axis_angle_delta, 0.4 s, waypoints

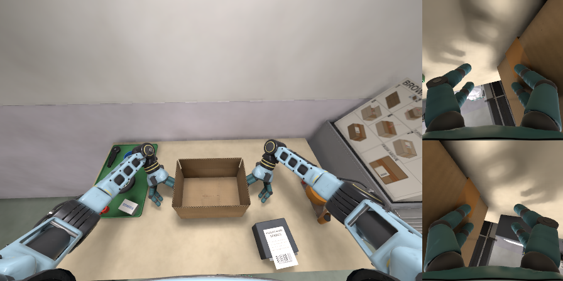R 392 -183 60, -58 36 -73, -20 -93 -30, 70, tips 19 -43 131, 19 43 131, -19 43 131, -19 -44 131. L 381 184 59, -55 -40 -73, 26 -92 30, 70, tips 18 43 131, 19 -43 131, -19 -43 131, -19 43 131. Base. Head 0 50. Camera 132 0 730, 65 0 -76, 0 -100 0

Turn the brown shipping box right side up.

right position: 0.1 0.5 -0.3; rotation: -0.15 -0.98 0.11 0.7; gripper: 8.1; thumb: 0.0 -1.1 -0.2; middle: 0.0 0.0 0.0; ring: 0.0 -1.2 -0.1
left position: 0.2 -0.5 -0.2; rotation: 0.29 -0.94 -0.17 0.7; gripper: 8.1; thumb: 0.0 1.1 -0.1; index: 0.0 0.0 0.0; middle: 0.0 0.0 0.0; ring: 0.0 1.0 -0.1
base: 0.0 0.0 0.0
